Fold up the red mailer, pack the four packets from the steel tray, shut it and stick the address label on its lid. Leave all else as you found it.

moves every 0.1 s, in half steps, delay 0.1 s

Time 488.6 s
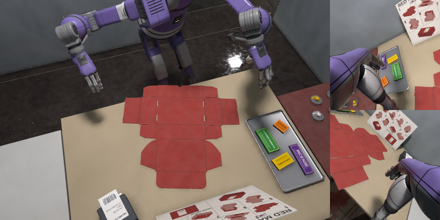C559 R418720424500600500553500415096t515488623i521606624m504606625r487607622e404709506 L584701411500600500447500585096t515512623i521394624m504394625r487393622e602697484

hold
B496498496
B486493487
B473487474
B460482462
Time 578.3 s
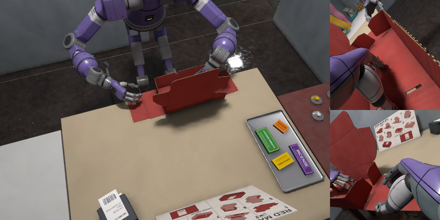C559 R461759435585547525533491406045t515517624i521577625m504577625r487577621e372748508 L537768442505598482592502538096t516511622i521399625m504394625r487393622e582740523

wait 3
Li503511503
hold
Li503510502
Li503509502
Li503508502
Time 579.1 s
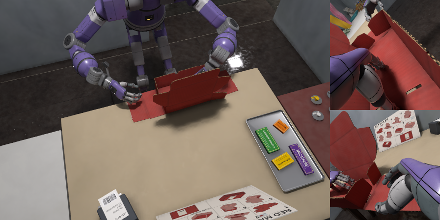C559 R461759435585547525533491406045t515517624i521577625m504577625r487577621e372748508 L537768442505598482592502538096t516511622i521399626m504394625r487393622e582740523

Li503508502
hold
Li503507501
hold
Li503507501
Li503509502
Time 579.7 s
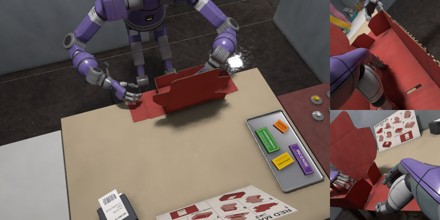C559 R461759435585547525533491406045t515517624i521577625m504577625r487577621e372748508 L537768442505598482592502538096t516511622i521399625m504394625r487393622e582740523

R502502501496500501500t500496500i500504500m500504500r500504500 Li503511503
R503504503482502506500t500493500i500508500m500508500r500507500
R504508507471502509500t500493500
R504510509464502511500 Li503509502
R506510510464502511500
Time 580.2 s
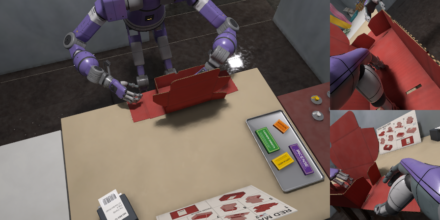C559 R461760436583552519532482407057t515511624i521583625m504583625r487583621e371748510 L537768442505598482592502538096t516511622i521399626m504394625r487393622e582740523

R506510510464502511500
R506510510464502511500
R505510512462502511500
R505510512461502512500
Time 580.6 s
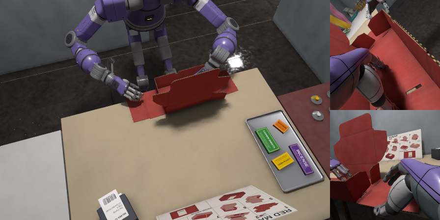C559 R462762437579561502533460415060t515510624i521584625m504584625r487584621e371751516 L537768442505598482592502538096t516511622i521399626m504394625r487393622e582740523

R505510512463502513500
R506510510464500511500
R506512510464500511500 Li503508502
R505512512462502511500
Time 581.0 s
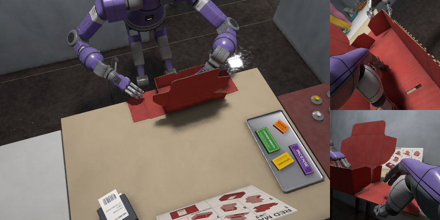C559 R462764439574566484537442428060t515510624i521584625m504584625r487584621e373753522 L537768442505598482592502538096t516511622i521399626m504394625r487393622e582740523

R505512512464502511500
R506514510464502511500
R506514510462502511500
R507512506464502511500
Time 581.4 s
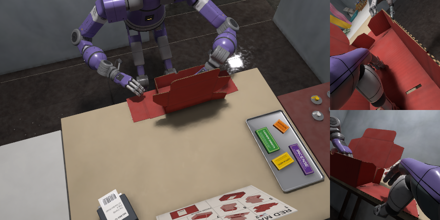C559 R463766441568564465541427445060t515510624i521584625m504584625r487584621e376758529 L537768442505598482592502538096t516511622i521399626m504394625r487393622e582740523

R514512495468502510500
R524508481476500506500
R531504469485500500500 Li503507502
R530494465494498498500
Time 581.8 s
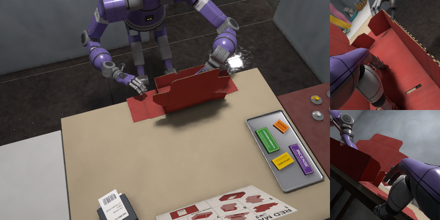C559 R466768440564559450545419462060t515510624i521584625m504584625r487584621e386766534 L537768442505598482592502538096t516511622i521399626m504394625r487393622e582740523

R522472471500496500500 Li503507501
R512452478503492505500 Li503506501
R504440476505484512500
R503440466507478519500
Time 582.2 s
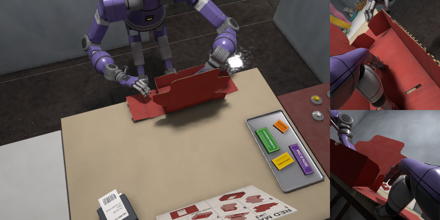C559 R470763435565558451546419465062t515507624i521584625m504584625r487584621e385765524 L537768442505598482592502538096t516511622i521399625m504394625r487393622e582740523

R503442459506474522500t499503500 Li504508502
R506448462506470524500t498504500
R514454471504468524500 Li504509502
R522458479502468523500t499503500
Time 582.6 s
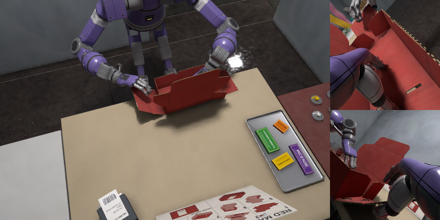C559 R471752428563569466564428472062t516508624i521584625m504584625r487584621e379754504 L537768442506598482592502539096t516511622i520398625m504394625r487393622e582740523

R530466489500468523500 Li504510503
R537468493498466522500t499502500 Li504511503
R544472497498468522500 Lt500498500i505510502
R551476503496468522500 Li505509502
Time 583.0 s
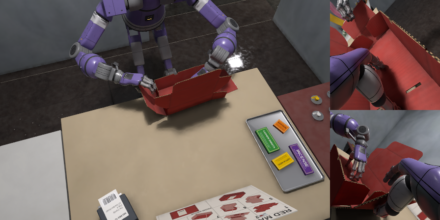C559 R476744426557579479579440488060t515510624i521584625m504584625r487584621e384747488 L537768442506598483592501539096t518511622i520399626m504394625r487393622e582740523

R560478510494468523500
R565482513492468523500 Li505509502
R572486517490470522500
R552488514489472518500 L501512504i506509502
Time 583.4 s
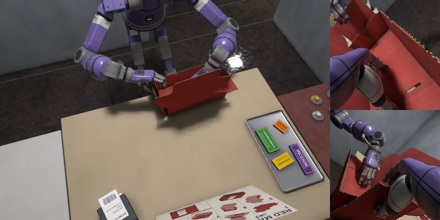C559 R487740428547587488588454510060t515509624i521584625m504584625r487584621e396741474 L537768442506598483592501539096t518511622i520399625m504394625r487393622e582740523

R487488494492480508500 L501470502505500497500
R422486475494488498500 L499426502504498499500t498487504i502510502m500504500r500504500e510464480
R390488469495492495500 L498394499502492501500t497484503i497506499m500510500r500510500
R396492470495492495500t500501500 L501404504503486505500t498484501i496505498m500512500r500512500
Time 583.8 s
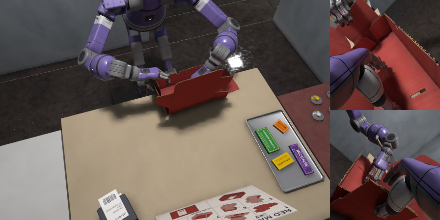C559 R486737428543590489588461526059t514510624i521584625m504584625r487584621e399737469 L537762442506599485592501540091t517507623i525407627m504394625r487394622e583737521

R418498474t501499500 L503436513507478512500i498504498m500512500r500512500
R439502480 L505468520509472519500t500494499i499508499m500512500r500512500
R453506483 L506486522511470522500t500492500i500512500m500512500r500512500
R456506486t500499500 L506494522511470522500t500490500i500512500m500512500r500512500
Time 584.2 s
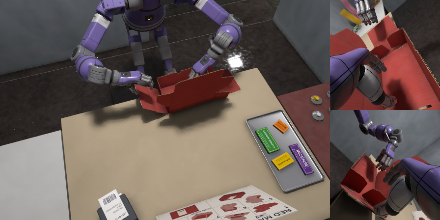C559 R469736422546588488586460530060t515510624i521584625m504584625r487584621e392735472 L537747445501599489584505553063t515490624i521414625m504410625r487410622e585732521

R459508485499500502500 L506496524511468522500t500497500i500505500m500512500r500511500
R460508485 L504496524511468522500t500498500i500503500m500505500r500505500
R462506486499500502500 L506496524511470522500t500498500m500504500r500504500
R464504488 L505496522509472519500t500492499i500506499m500501499
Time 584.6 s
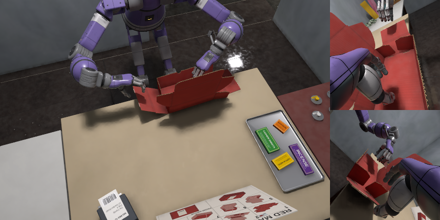C559 R460738419545589488587460530060t515509624i521584625m504584625r487584621e389734473 L538746450487599495569513571044t515484624i521425625m504424625r487423622e588734529

R479502492 L503498513505484512500t500501500i500501500m500501500r500501500
Lt500501500i500499500
Lt500502500m500501500r500501500
Lm500501500
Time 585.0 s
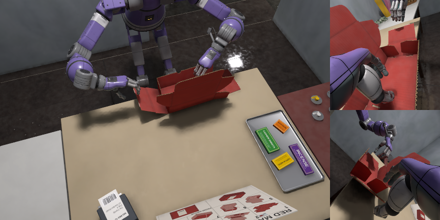C559 R455738418545589488587461530060t515509624i521584625m504584625r487584621e388733474 L538745453478598497558515580040t515481624i521427625m504425625r487424622e590734534

Lt500499500
hold
R499500502
R498500501
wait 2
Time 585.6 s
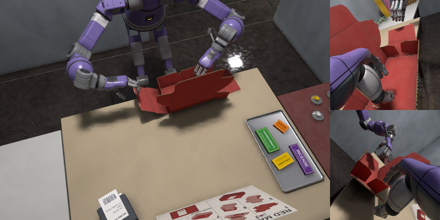C559 R455738418544589488587461530060t515509624i521584625m504584625r487584621e388733474 L538745453478598497558515580040t515481624i521426625m504426625r487425622e590734534

hold
R485502496499500502500e491492502 L502498509504488507500
R468504489e487486501 L503496519510474517500
R460504487 L505496526511468522500
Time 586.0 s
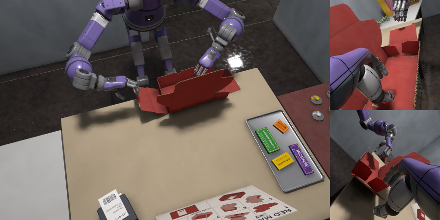C559 R453738417544589488587461530060t515509624i521584625m504584625r487584621e388733474 L539745454475597498553516583040t515480624i521426625m504426625r487425622e590734535

R462508488 L505496526511468522500
R466510489499500502500 L506498524511470522500
R470514490 L505500522511470522500
R477518492 L505502520511470522500
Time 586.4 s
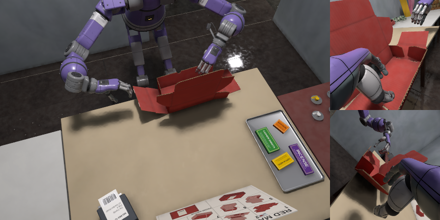C559 R446740414543589488587462531060t515509624i521584625m504584625r487584621e386731474 L539744459461592498530515594040t515480624i521426625m504426625r487425622e593734544

R485522494 L505502520511468522500
R493526496 L506504518511468520500e512482547
R496530499 L506506516511470520500
R498534499 L506508516511470522500
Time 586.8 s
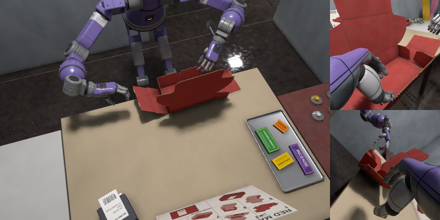C559 R443745413543589488587462531060t515509624i521584625m504584625r487584621e385732475 L540744463448585494506511599040t515480624i521426625m504426625r487425622e595731554

R500532500 L504508516509470521500
R500532500 L504508518509468521500
R500532500 L504508518511468522500
R500534500 L504508516511470522500
